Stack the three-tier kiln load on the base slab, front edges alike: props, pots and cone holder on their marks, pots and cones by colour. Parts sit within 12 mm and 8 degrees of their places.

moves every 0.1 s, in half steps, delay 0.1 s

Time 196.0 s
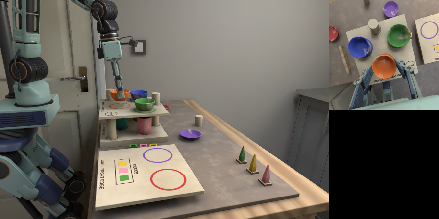C517 R458548451513599504524500403073e373442475

hold
hold
hold
R500508500
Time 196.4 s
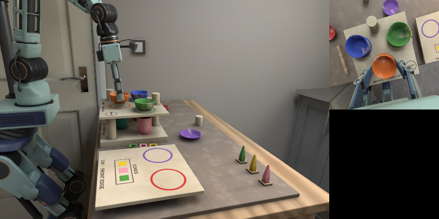C517 R458549450513599503524500403073e373442475

R503516499
R503516499
R501510498500500500513
hold
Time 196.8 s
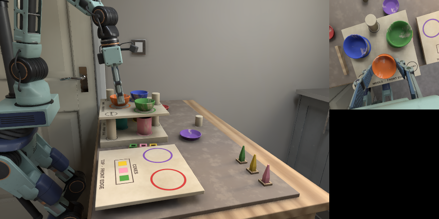C517 R458551450512599503524500403073e375442475

R500500500
hold
hold
hold
